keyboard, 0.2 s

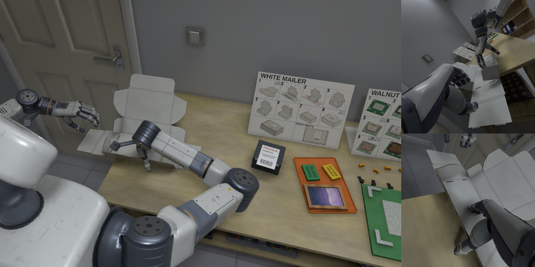R -196 871 698, 5 99 -10, -35 11 93, 96, tips 15 -12 123, 21 106 124, 4 104 126, -12 107 122, -28 101 104. L -422 816 808, 52 86 0, -86 52 -1, 57, tips 15 -11 124, 21 -83 125, 4 -83 125, -12 -84 121, -27 -84 109. Base. Camera 894, 1 72 69, 100 -2 0

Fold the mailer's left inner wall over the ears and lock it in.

R> middle 0 1 0 L> a21 f21 w9 q2 l3 z2 little -1 -3 0
